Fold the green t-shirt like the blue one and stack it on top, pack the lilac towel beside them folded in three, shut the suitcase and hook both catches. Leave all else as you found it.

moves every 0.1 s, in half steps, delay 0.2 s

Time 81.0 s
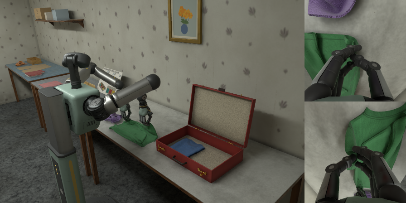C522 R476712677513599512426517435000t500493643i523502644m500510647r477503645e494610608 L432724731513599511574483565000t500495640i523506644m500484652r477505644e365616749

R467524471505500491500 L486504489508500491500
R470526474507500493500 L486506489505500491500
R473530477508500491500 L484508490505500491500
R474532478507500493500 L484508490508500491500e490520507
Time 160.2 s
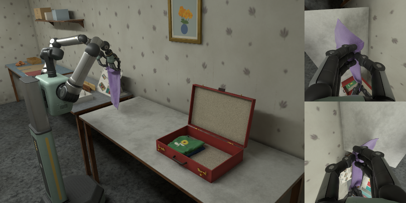C522 R419620765530587538442548435002t500493643i523503645m500512647r477503645e396566663 L387620802541588525577452541000t500507643i523495645m500490648r477498644e284567795

R500490500 L501488501501500499500
hold
R499498499
hold
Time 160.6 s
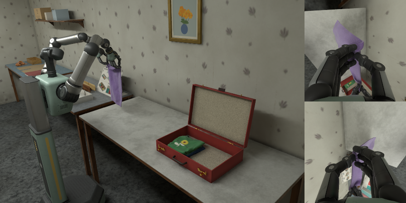C522 R420618766531587539442549435002t500493643i523503645m500512647r477503645e395565663 L388617803542587526577451541000t500507643i523495645m500490648r477498644e284566794

hold
hold
hold
R506498506501500499500 L506498506
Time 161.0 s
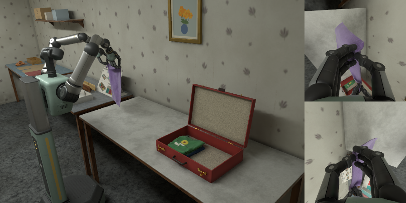C522 R420617766531587539442549435002t500493643i523503645m500512647r477503645e395565663 L388617803542587526577451541000t500507643i523495645m500490648r477498644e284566794

R517496514 L517498514501500499500
R529496525503500497500 L527496523503500497500
R536496532504500496500 L536496532503500497500
R546496539503500494500 L546496542504500496500
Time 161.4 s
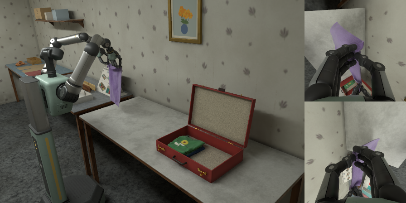C522 R424617769532586540443551436002t500493643i523503645m500512647r477503645e396566666 L391617806543586527577450540000t500507643i523495645m500490648r477498644e287567793

R553496546503500494500 L555496547506500494500
R558496550506500494500 L558496550504500493500
R558496550507500493500 L555498550504500493500
R559498548507500493500e500516555 L555496550506500494500
